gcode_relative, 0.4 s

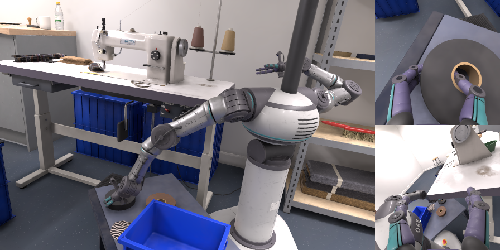R 233 -105 553, 34 93 -16, 85 -37 -38, 83, tips 0 -48 96, 8 47 97, -8 47 97. L 264 507 17, 62 25 -74, 37 -93 0, 34, tips 0 24 96, 8 -21 96, -8 -21 96. Camera -613 676 673, 83 -45 -34, -44 -89 9

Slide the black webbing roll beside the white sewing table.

T1 G91 G1 X24.8 Y9.5 Z-52.8 A-13.7 B1.0 C1.7 S69.2
T1 M100 (thumb) 0.0 3.8 0.2
T1 M100 (index) 0.0 -5.7 0.3
T1 M100 (middle) 0.0 -5.7 0.3
T2 G91 G1 X18.9 Y-27.4 Z-1.5 A0.0 B-0.7 C-5.0 S18.8
T2 M100 (thumb) 0.0 5.6 1.8
T2 M100 (index) 0.0 -4.5 1.2
T2 M100 (middle) 0.0 -4.6 1.2
